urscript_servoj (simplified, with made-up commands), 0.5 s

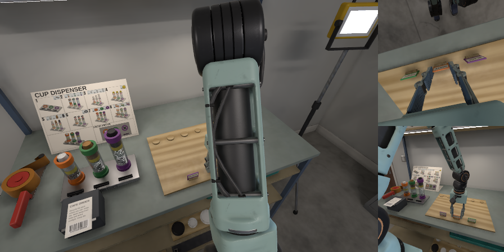R joints 9 31 -19 121 23 29 -45, 414 -173 51, 5 0 -100, 0 100 0, 49. Torso joints 396. Base. Camera -1 105 691, 71 -27 -65, -36 -93 0
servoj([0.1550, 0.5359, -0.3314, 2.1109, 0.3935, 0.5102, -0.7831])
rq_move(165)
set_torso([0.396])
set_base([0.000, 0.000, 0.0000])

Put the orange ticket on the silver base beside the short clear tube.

rq_move(176)
set_base([0.000, 0.000, 0.0001])
